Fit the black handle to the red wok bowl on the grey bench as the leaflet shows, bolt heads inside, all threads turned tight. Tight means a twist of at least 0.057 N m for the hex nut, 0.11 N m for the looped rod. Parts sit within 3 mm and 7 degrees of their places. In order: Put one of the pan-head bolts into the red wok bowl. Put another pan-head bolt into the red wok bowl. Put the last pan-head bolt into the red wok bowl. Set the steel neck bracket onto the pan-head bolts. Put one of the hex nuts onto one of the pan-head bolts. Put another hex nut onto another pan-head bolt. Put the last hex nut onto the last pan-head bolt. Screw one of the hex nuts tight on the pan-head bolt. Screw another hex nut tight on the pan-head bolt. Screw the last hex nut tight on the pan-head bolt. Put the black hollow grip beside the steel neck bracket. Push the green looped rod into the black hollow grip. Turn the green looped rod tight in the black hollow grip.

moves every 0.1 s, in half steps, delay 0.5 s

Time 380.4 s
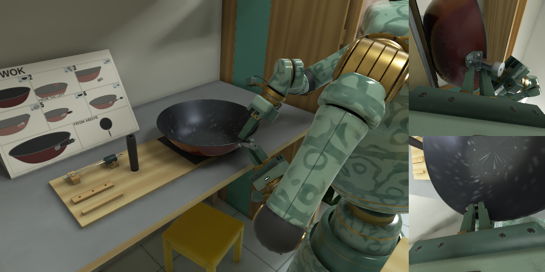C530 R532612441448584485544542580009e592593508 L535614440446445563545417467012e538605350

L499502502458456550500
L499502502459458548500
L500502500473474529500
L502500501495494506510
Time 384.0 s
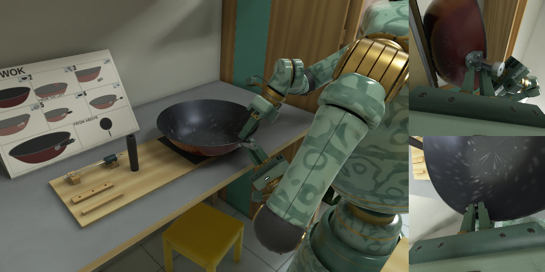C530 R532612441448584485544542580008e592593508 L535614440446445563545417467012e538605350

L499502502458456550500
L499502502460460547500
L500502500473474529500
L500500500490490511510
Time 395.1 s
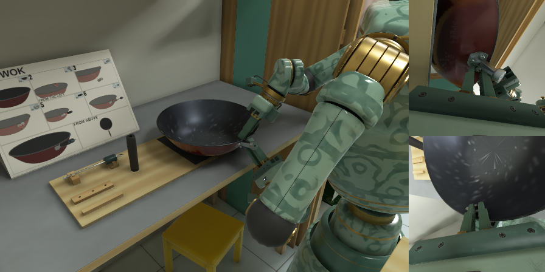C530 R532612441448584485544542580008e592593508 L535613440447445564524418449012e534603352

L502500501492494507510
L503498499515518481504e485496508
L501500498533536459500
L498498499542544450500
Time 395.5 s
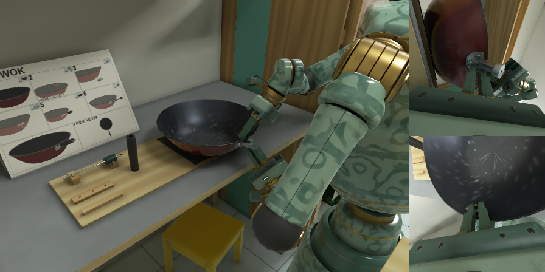C530 R532612441448584485544542580009e592593508 L535614440446445564552419474008e538605350

L501494498541540452500
L503496499525526470500
L503498499505506494488
L500500500484482521500
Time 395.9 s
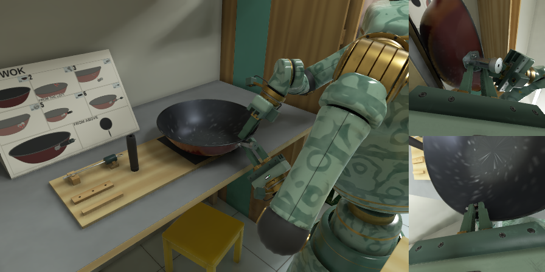C530 R532612441447584485544542580009e592593508 L535614440447444564563424486017e538605350

R503500499500500500504 L499502502468466540500
L499502502459458548500e516504490
L499502502460458547500
L500502500473474529500
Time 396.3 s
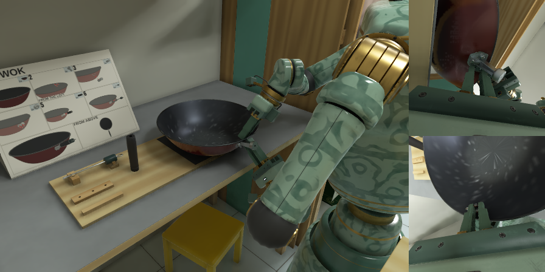C530 R532612441447584485544542580009e592593508 L535613440446445564524417449012e534604352

L500500500494494508510
L501498498516516482505
L501498498533534459500
L500496500540544449500
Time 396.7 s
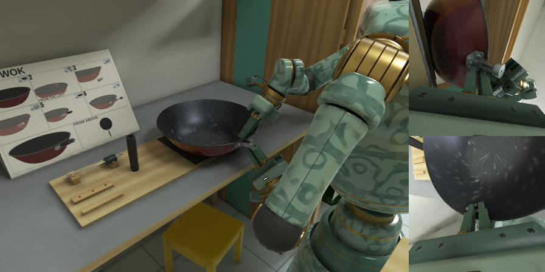C530 R532612441447584485544542580009e592593508 L535614440447444564552419473007e537605350

L501496498541542452500
L501498498527526471500
L501498498506506492488
L500500500483482520500e501502498
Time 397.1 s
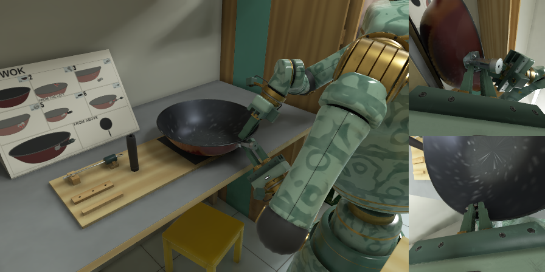C530 R532612441447584485544542580009e592593508 L535614440447444563560422482012e538605350

L499502502465464540500
L499502502459458548500
L499502502460460547500
L500502500475474530500
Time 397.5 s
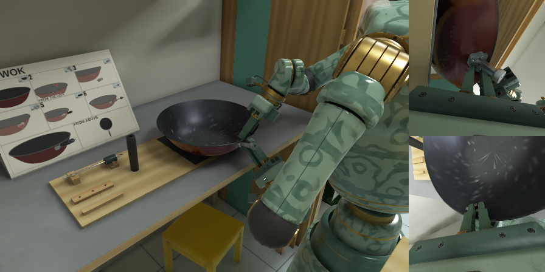C530 R532612441447584485544542580009e592593508 L535613440446444563524418449012e535604352

L500500500495494506510
L502498501515516481504
L501498498532534460500
L499498497542544450500
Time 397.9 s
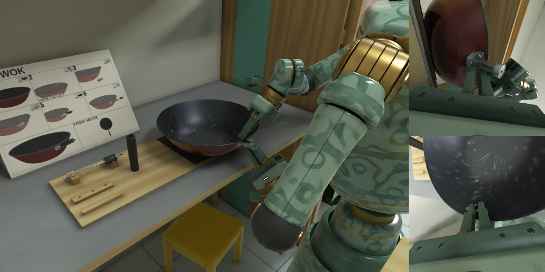C530 R532612441447584485544542580009e592593508 L535614440446445564552419473008e537605350

L501496498541542452500e474490516
L501496498526526468500
L502498501505506494488
L500500500484484521500
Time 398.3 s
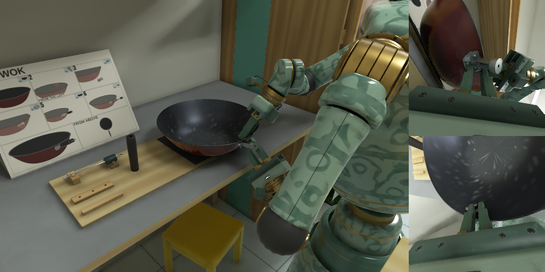C530 R532612441447584485544542580009e592593508 L535614440446445564560422482016e538605350

L499502502467466541500
L499502502459456548500
L499502502460458547500
L500502500473474529500
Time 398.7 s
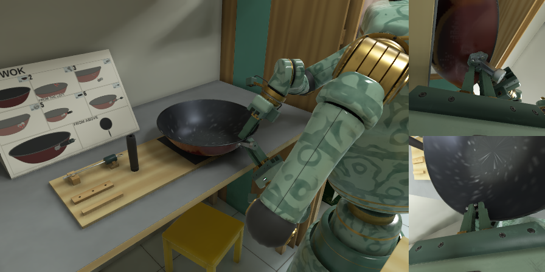C530 R532612441447584485544542580009e592593508 L535613440446445564524417449012e534604352

L500500500495494506510
L502498501517518480505
L503498499532536460500e476492515
L501498498539542451500
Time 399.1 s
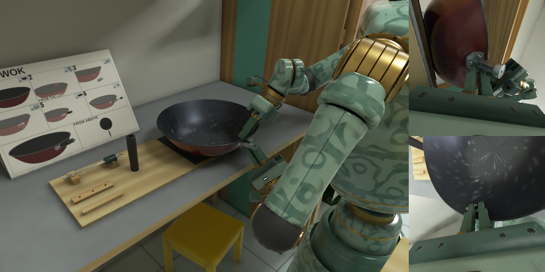C530 R532612441447584485544542580009e592593508 L535614440446444563552419473007e537605350

L501496498539540452500
L501496498527526471500
L501498498508506493488
L500500500484482518500
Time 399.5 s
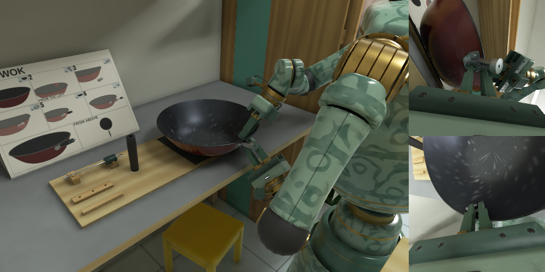C530 R532612441447584485544542580009e592593508 L535614440446444563559422481012e539605350

L499502502465466540500
L499502502459458548500
L499502502461458548500e518506491
L500502500475474530500
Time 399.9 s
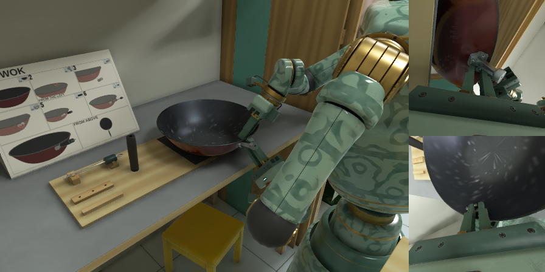C530 R532612441447584485544542580009e592593508 L535614440446445564524418449012e534604352

L500500500490490511510
L500500500497498501504
hold
hold
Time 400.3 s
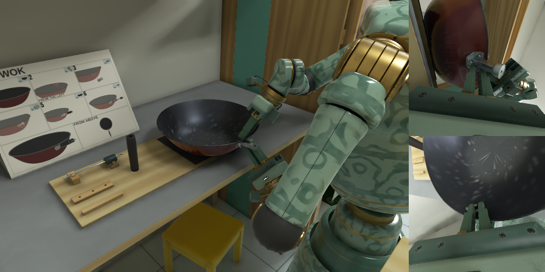C530 R532612441447584485544542580009e592593508 L535614440446445564552419473008e538605350

hold
hold
hold
L500498500518520478500
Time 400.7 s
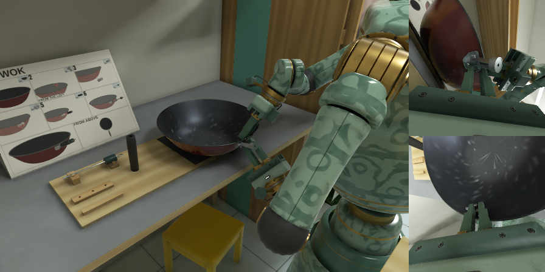C530 R532612441447584485544542580009e592593508 L535614440446444563565425490012e539605349

L502496501536538458500
L502494501542544450500
L501494498540540453500
L501498498525526470500
L501498498506506492488
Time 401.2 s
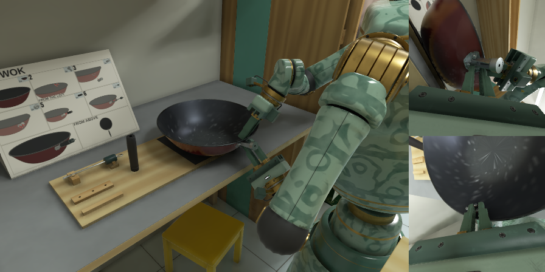C530 R532612441447584485544542580009e592593508 L535614440446445564563424487011e539605349

L500500500484482518500
L501502503467464541500e513506493
L501504503458458550500
L499502502460460547500
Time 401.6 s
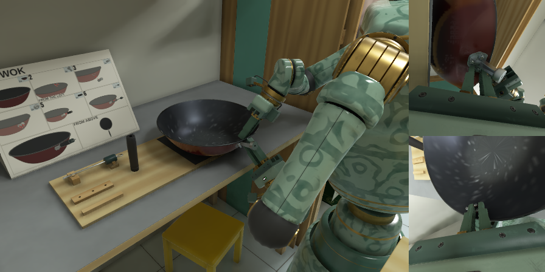C530 R532612441447584485544542580009e592593508 L535613440446445563526417450012e535604352

L500502500473474529500
L500502500492492507510
L500498500515516481505
L501498498534534461500
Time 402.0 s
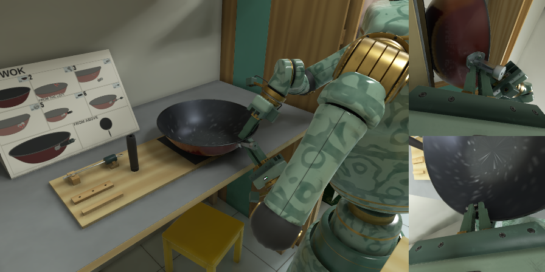C530 R532612441447584485544542580009e592593508 L535614440446444563547418468007e536604351

L501496498542544450500
L501496498540542453500e474490516
L501496498525526470500
L502498501506506492488
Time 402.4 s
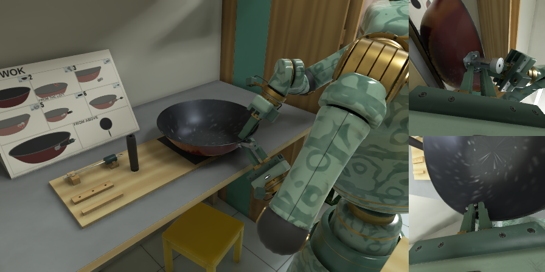C530 R532612441447584485544542580009e592593508 L535614440446445564562423486017e539605349

L500500500485482519500
L499502502467466541500
L499502502458458550500
L499502502460458547500
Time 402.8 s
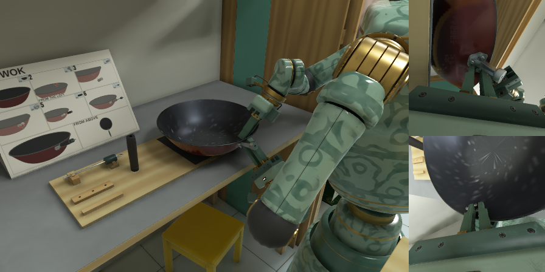C530 R532612441447584485544542580009e592593508 L535613440446445564529417453012e535604352

L499502502473472529500
L500500500492494507510
L501498498516518479504
L501498498535536460500e476494515
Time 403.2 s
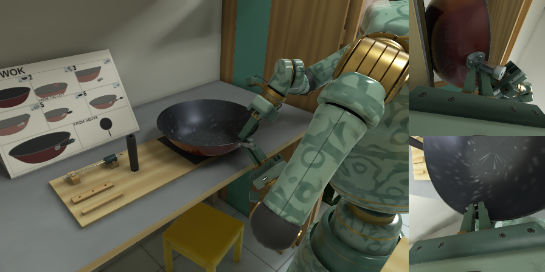C530 R532612441447584485544542580009e592593508 L535614440447444564547418468008e536604351

L501496498541542452500
L501496498540542453500
L503496499525526470500
L502498501506506492488
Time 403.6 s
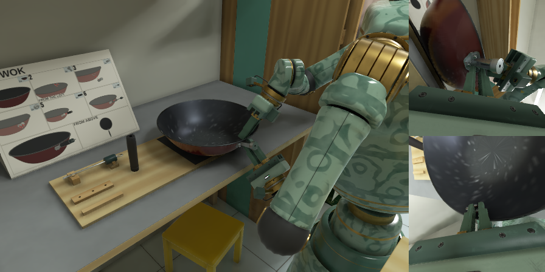C530 R532612441447584485544542580009e592593508 L535614440446445564564424488008e539605349

L500500500484482518500
L499502502468464540500
L499502502459458548500
L499502502460460547500e516504490
